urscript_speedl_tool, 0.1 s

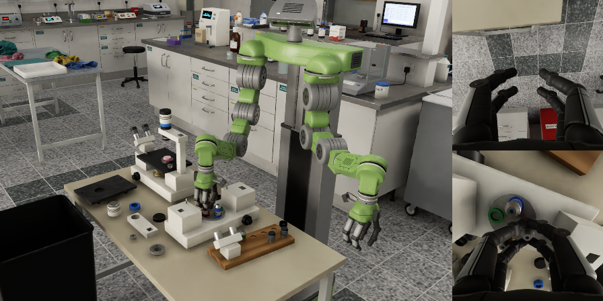R -65 868 1487, 0 100 0, -53 0 -85, 0, tips 19 -8 146, 18 5 146, -18 7 147, -18 -6 147. L 437 798 1154, 0 100 0, 85 0 53, 35, tips 18 25 147, 18 -25 147, -18 -25 147, -18 25 147. Base. Camera 976, 1 39 92, 100 -2 0

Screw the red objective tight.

speedl(in_tool([-0.005, 0.016, -0.008, 0.02, -0.03, 2.22]), a=5) # right
rq_move(255) # right
set_thumb([0.000, 0.000, 0.000]) # right
set_index([0.000, 0.000, 0.000]) # right
set_middle([0.000, 0.000, 0.000]) # right
set_ring([0.000, 0.000, 0.000]) # right
speedl(in_tool([0.000, 0.000, 0.000, 0.00, 0.00, 0.00]), a=5) # left
rq_move(185) # left
set_thumb([0.000, 0.000, 0.000]) # left
set_index([0.000, 0.000, 0.000]) # left
set_middle([0.000, 0.000, 0.000]) # left
set_ring([0.000, 0.000, 0.000]) # left
set_base([0.000, 0.000, 0.00])
